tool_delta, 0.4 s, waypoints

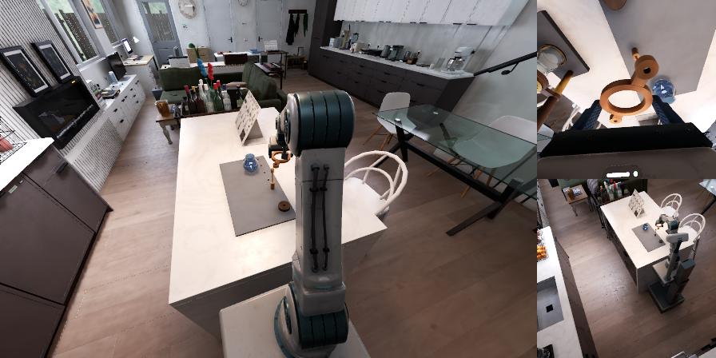R 59 480 692, -3 90 44, -100 0 -7, 90. Base. Head -19 42. Camera 714, 0 67 74, 100 0 0

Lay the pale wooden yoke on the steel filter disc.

R478363442480501458490 B500500500
